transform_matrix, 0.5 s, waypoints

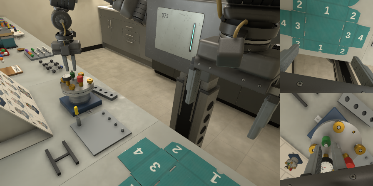R 452 -318 179, 0 0 -100, -87 49 0, 20. L 424 345 324, 0 0 -100, 0 -100 0, 110. Base. Camera 696 438 517, -56 -63 -53, -76 65 3
right matrix: -0.490 -0.872 0.002 0.452 -0.872 0.490 0.000 -0.318 -0.001 -0.002 -1.000 0.179; gripper: 0.020
left matrix: 1.000 0.001 0.000 0.424 0.001 -1.000 0.000 0.345 0.000 0.000 -1.000 0.324; gripper: 0.110
base: 0.000 0.000 0.000

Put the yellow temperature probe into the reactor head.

right matrix: 0.044 -0.999 0.003 0.490 -0.999 -0.044 0.000 -0.219 0.000 -0.003 -1.000 0.197; gripper: 0.024
left matrix: 1.000 0.001 0.000 0.424 0.001 -1.000 0.000 0.345 0.000 0.000 -1.000 0.323
